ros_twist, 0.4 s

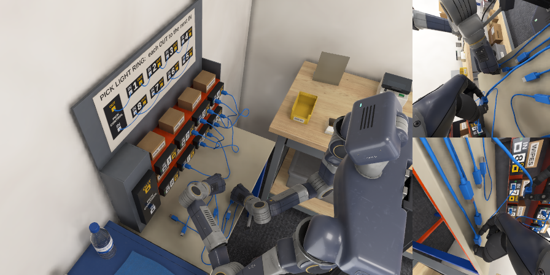R 384 -113 14, 3 -71 -71, 100 3 1, 13, tips 15 27 124, 16 66 125, 6 43 74, -10 40 66, -21 40 59. L 497 -34 129, 43 -56 -71, 79 61 0, 3, tips 15 -35 124, 16 -60 126, 6 -45 63, -10 -43 56, -22 -42 51. Base. Camera 194 637 1280, 30 -58 -76, -89 -46 1

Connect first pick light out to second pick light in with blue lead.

right_twist: {linear: {x: 0.001, y: -0.001, z: -0.004}, angular: {x: 0.00, y: 0.00, z: 0.00}}
right_gripper: {position: 0.007}
right_thumb: {thumb_x: 0.001, thumb_y: 0.013, thumb_z: -0.001}
right_index: {index_x: 0.000, index_y: -0.013, index_z: 0.000}
right_middle: {middle_x: 0.001, middle_y: 0.001, middle_z: 0.003}
right_ring: {ring_x: 0.000, ring_y: 0.000, ring_z: 0.000}
right_little: {little_x: 0.000, little_y: 0.000, little_z: 0.000}
left_twist: {linear: {x: 0.000, y: 0.001, z: 0.001}, angular: {x: 0.00, y: 0.00, z: 0.00}}
left_gripper: {position: 0.000}
left_thumb: {thumb_x: 0.000, thumb_y: 0.000, thumb_z: 0.000}
left_index: {index_x: 0.000, index_y: 0.000, index_z: 0.000}
left_middle: {middle_x: 0.000, middle_y: 0.000, middle_z: 0.000}
left_ring: {ring_x: 0.000, ring_y: 0.000, ring_z: 0.000}
left_little: {little_x: 0.000, little_y: 0.000, little_z: 0.000}
cmd_vel: {linear: {x: 0.000, y: 0.000}, angular: {z: 0.000}}
